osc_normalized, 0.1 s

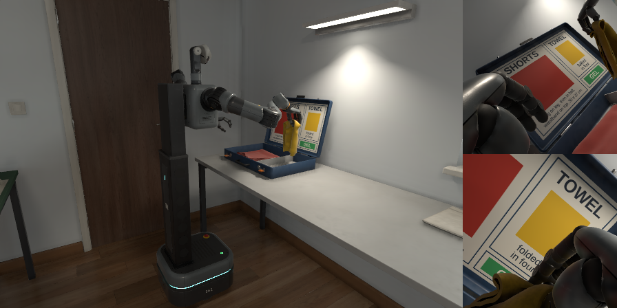R 655 -200 296, 24 1 -97, 97 2 24, 8, tips 11 33 123, 24 57 125, 6 59 126, -13 55 122. L 439 310 215, 51 -40 -76, -60 47 -65, 40, tips 16 -18 124, 26 -75 125, 6 -75 125, -15 -76 121. Base. Camera -612 -1503 561, 50 83 -26, 86 -51 0

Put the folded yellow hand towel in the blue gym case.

[0.061, -0.018, -0.050, -0.020, -0.003, 0.003, 1.00, 0.000, 0.000, 0.000, 0.000, 0.000, 0.000, 0.000, 0.000, 0.000, 0.000, 0.000, 0.000, 0.000, 0.000, 0.000, 0.000, 0.000, 0.000, 0.16, 0.000, 0.000, 0.000, 0.000, 0.000, 0.000, 0.000, 0.000, 0.000, 0.000, 0.000, 0.000, 0.000, 0.000, 0.000]
